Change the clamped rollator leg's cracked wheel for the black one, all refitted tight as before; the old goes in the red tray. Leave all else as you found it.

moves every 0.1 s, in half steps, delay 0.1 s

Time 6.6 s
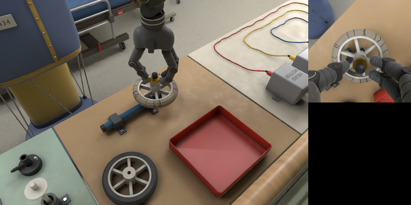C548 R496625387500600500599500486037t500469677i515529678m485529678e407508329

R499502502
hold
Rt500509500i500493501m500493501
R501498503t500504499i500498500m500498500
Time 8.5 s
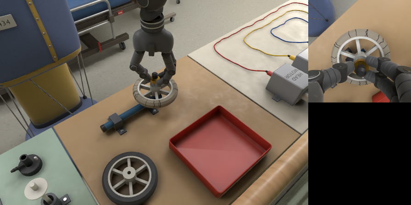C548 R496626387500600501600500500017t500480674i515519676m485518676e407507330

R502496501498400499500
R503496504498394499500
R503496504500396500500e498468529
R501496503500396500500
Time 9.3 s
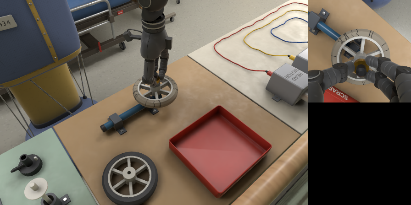C548 R497626387500600500513500599016t500480674i515519676m485518676e404492342

R500494504500392500500e498464542
R498494504500392500500
R498494504498390499500
R498494504499390497500e496466545
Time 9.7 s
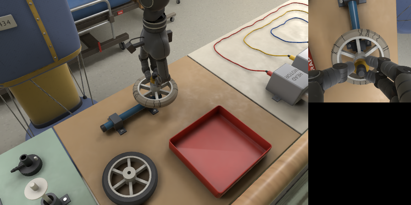C548 R497626387499600500439500579016t500480674i515519676m485518676e404485351

R496494503501392498500
R496494503500392500500
R496494503500392500500e499470552
R496494503500390500500
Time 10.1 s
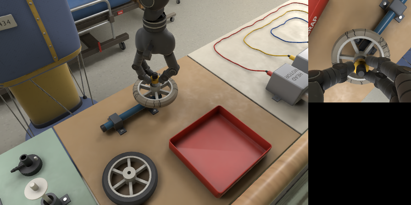C548 R497626388500600500401500514016t500480674i515519676m485518676e403478361

R496494503501392498500
R496494500501392498500e497476551
R496494500499392497500i500470485m500476490
R497494501499394497500
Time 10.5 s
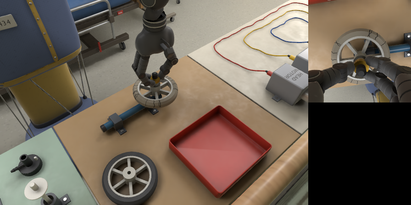C548 R497626388499600500421500439016t500480674i515519676m485518676e403473373

R498494499500400500500
R498494499500408500500e502494522
R498494499501412498500
R499494497501414498500e499500497
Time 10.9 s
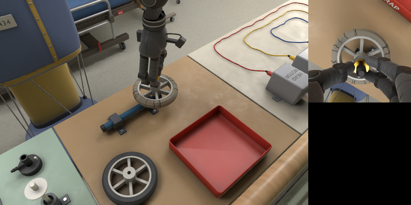C548 R497626388499600500479500402016t500480674i515519676m485518676e403470380

R500494500500416500500e500502496
R501494498500432500500e500504488
R501494498501450498500t500530484i500475488m500481492e501506482
R503494499501470498500t500512495i500490496m500492497e501508473
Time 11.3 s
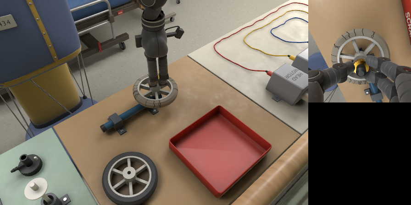C548 R496626388500600500533500406016t500480674i515519676m485518676e402470379

R502494501500484500500t500499500i500501500m500501500e500508475
R502494501500496500500t500499500i500502500m500502500
R502496501500506500500t500498500i500503500m500503500
R501496503500520500500t500498499i500504500m500504500
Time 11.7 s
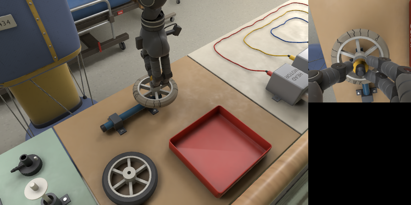C548 R497625388500600500542500409022t500476675i515521677m485520677e402471376

R501498503500536500500t500495500i500506501m500508501
R499498502500564500500t500493501i500506501
R499498502500590500500t500496502m500505501
R501498503500604500500i500503501
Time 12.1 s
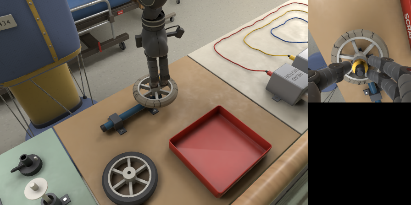C548 R497625388500600500508500400035t500470676i515527677m485527677e402474368

R502498501500608500500t500500501e507530449
R502500501499608502500m500501500
R501498503499608502500t500499500
R499498502500606500500e508534452
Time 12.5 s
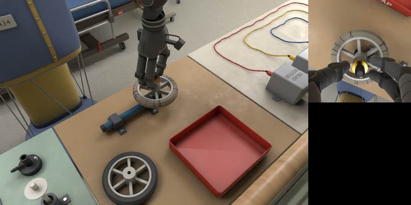C548 R497625387500600500436500423037t500470677i515529678m485529678e403480357

R499498502500608500500
R499498502499606502500
R499500502499608502500e510538460
R500500500499608502500
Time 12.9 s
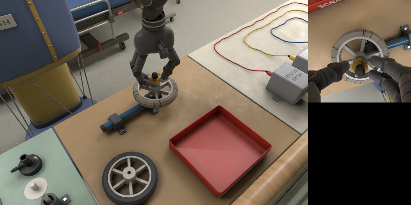C548 R497625387500600500400500491038t500469677i515529678m485529678e404487348

R501498503500608500500
R501500503500606500500e510538465
R499500502499606502500
R499498502499604502500
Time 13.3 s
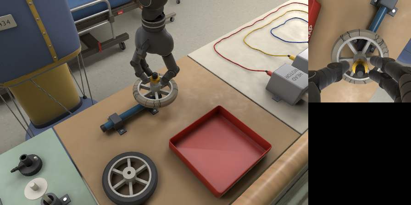C548 R497625387500600501423500564038t500469677i515529678m485529678e405495339

R499498502499602502500e509538471
R499498502499602502500
R499498502497602501500
R499500502499604502500e509536475
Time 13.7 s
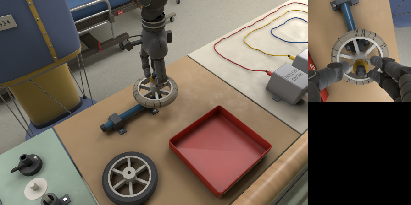C548 R497625387500600500487500599038t500469677i515529678m485529678e406503333

R499500502500602500500
R498498504500602500500
R498498504499602502500e511534481
R500500504499602502500
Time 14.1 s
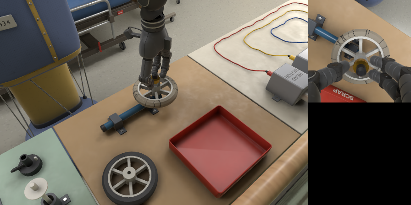C548 R496625387500600501558499582038t500469677i515529678m485529678e407510328

R502498505499604502500e510532485
R500500504500604500500
R501498503498596499500t500505500i500495500m500496500e507526488
R499500502500574500500e504502502
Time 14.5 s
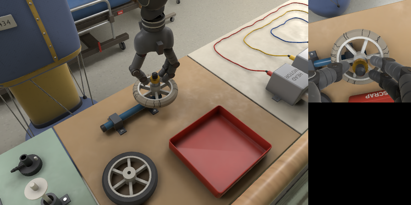C548 R496625387500600500598500520038t500469677i515529678m485529678e409516325

R500496504500548500500t500505500i500495500m500496500e498480512
R500496504500526500500t500505500i500495500m500496500e497476514
R499498502500514500500t500505500i500495500m500496500e499484511
R499498502500506500500m500496500
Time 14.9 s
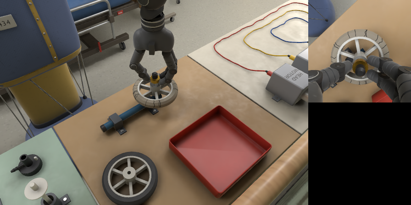C548 R496625387500600500599500488025t500476677i515523678m485524678e408511327

Rt500505498i500497499m500498499
Rt500515494i500490496m500491497
Rt500523490i500483493m500485494
R501498503500496500500t500520491i500484494m500487495
R502498501500478500500t500521492i500483494m500487496
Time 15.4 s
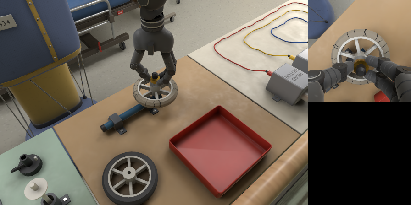C548 R496625387500600500599500487018t500479676i515520677m485519677e408511327

R502496501500456500500t500520492e499486511
R502496501500428500500
R501496503500408500500t500518493i500485495m500490497e496470520
R501496503500398500500t500516494i500487496m500491497
